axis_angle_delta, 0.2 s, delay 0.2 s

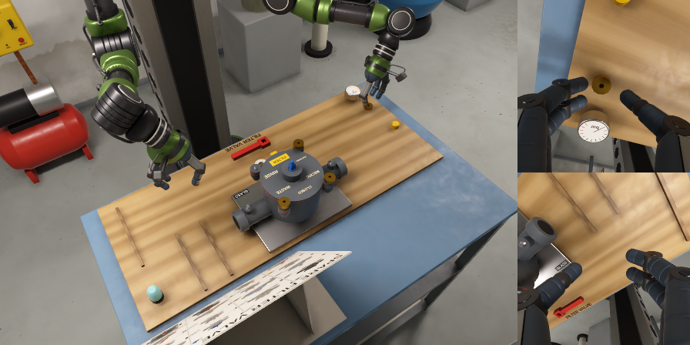R 494 -246 189, 0 0 -100, -53 -85 0, 50, tips 0 -34 146, 12 33 147, -12 33 146. L 427 408 64, 0 0 -100, 25 -97 0, 36, tips 0 27 145, 12 -26 146, -12 -26 146. Base. Camera 1060 -338 903, -54 28 -79, 52 86 -5

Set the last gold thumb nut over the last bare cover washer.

right position: 0.0 -0.1 0.0; gripper: 5.0; thumb: 0.0 0.0 0.0; index: 0.0 0.0 0.0; middle: 0.0 0.0 0.0
left position: -0.1 0.2 -0.1; rotation: 0.98 0.19 -0.05 0.5; gripper: 3.6; thumb: 0.0 0.0 0.0; index: 0.0 0.0 0.0; middle: 0.0 0.1 0.0
